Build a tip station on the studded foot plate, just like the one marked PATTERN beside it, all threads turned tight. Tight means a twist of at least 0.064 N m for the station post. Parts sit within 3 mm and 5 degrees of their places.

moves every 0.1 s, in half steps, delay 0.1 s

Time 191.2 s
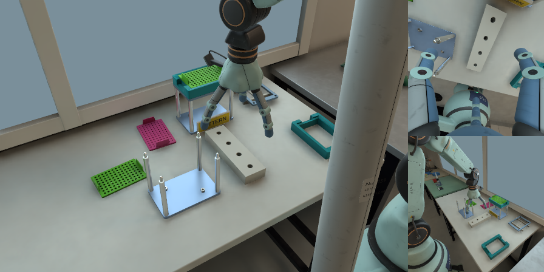C540 R519620413499600499595501531142t500418647i571541646m429541647e570504368

R581500583502494498500
R581500585
R581502585500496500500
R574506589500494500500
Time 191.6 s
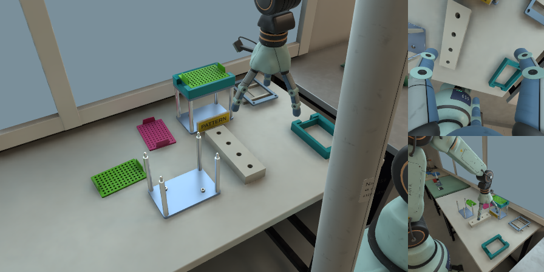C540 R537620431500600500594500535142t500418647i571541646m429541647e573505373

R561512597502494498500
R543524605502494498500
R523534610502494498500
R502540606502494498500
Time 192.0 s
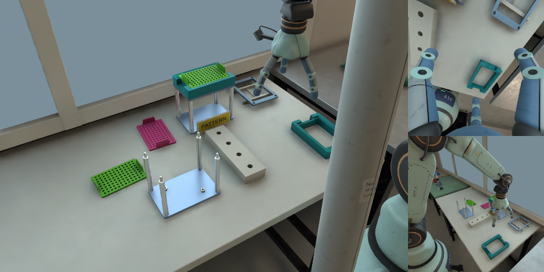C540 R550623452499600499592501539142t500418647i571541646m429541647e574511385

R485546603502494500500
R472548602502494500500
R468550601502494500500
R465552597502494500500
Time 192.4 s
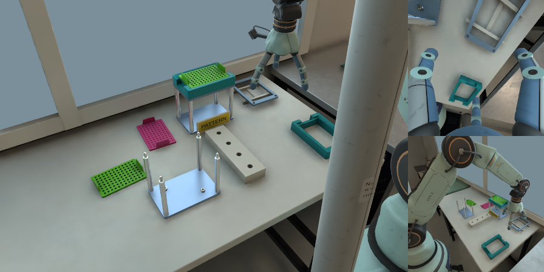C540 R548632475500600499590500543142t500418647i571541646m429541647e570525404

R466550593
R473538573502496502500
R480528551
R489514525
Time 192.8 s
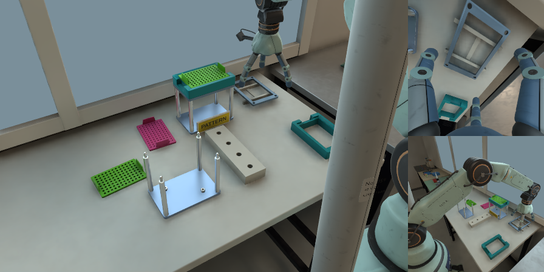C540 R542642494500600499588501547142t500418647i571541646m429541647e565545419

hold
R498500500502500500500
hold
R498502500
